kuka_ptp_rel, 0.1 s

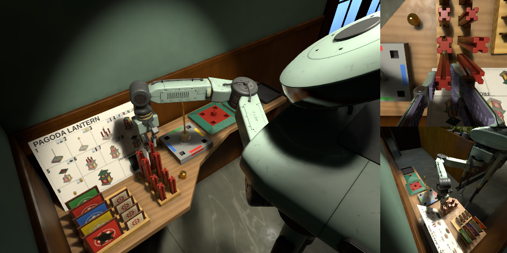R joints 46 98 -81 104 100 -96 67, 711 58 168, 0 0 -100, 13 99 0, 21. Torso joints 604. Base. Camera 56 422 889, 56 -50 -66, -69 -73 -4

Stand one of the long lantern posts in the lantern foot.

PTP_REL {A1 0.10, A2 1.43, A3 1.08, A4 -1.91, A5 1.39, A6 -1.13, A7 -1.54}
GRIP(9.9)
